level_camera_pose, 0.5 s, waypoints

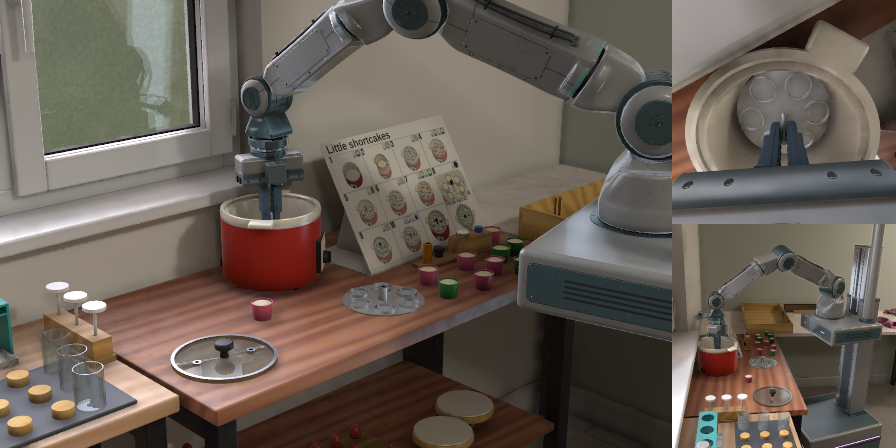R -117 556 1749, 1 100 -1, 92 0 38, 6. Base. Camera 1343, 0 31 95, 100 1 0
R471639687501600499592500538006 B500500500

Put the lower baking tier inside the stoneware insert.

R471643687501600499592500538030
